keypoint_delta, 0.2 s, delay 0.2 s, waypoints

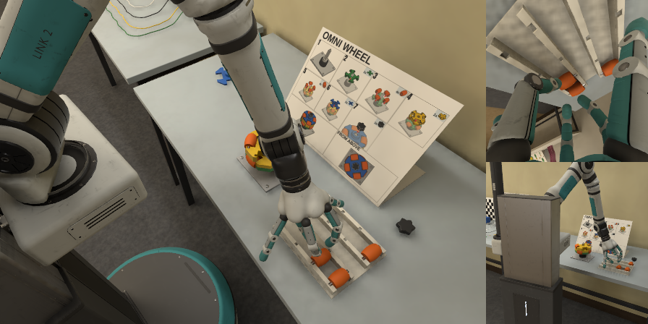R 128 638 298, 30 87 -39, 47 -50 -73, 39, tips 0 -28 147, 111 -36 131, 16 22 147, -17 23 146, -113 -36 129. Base. Camera 711, -4 77 63, 100 5 0

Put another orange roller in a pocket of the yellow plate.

R502506499503498495499502502t500500500i501500499m500499500r501499500l500500500 B499500500
